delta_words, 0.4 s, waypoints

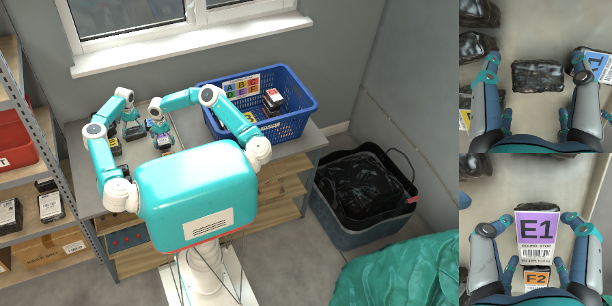R -333 1395 1335, -2 100 0, 91 2 -41, 97, tips 0 -53 124, 57 0 124, 0 57 123, -53 0 123. L -489 1364 1398, -4 99 9, 35 -7 93, 126, tips 0 73 123, 73 0 123, 0 -73 123, -72 0 123. Base. Camera 1447, 0 75 67, 100 0 0

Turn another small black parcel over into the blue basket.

R down 15 near 1 tipaway 0 close 15t499509500i478499500m496476500r523500498 L left 1 down 47 tipaway 0t500500500i500500500m500501501r500500501
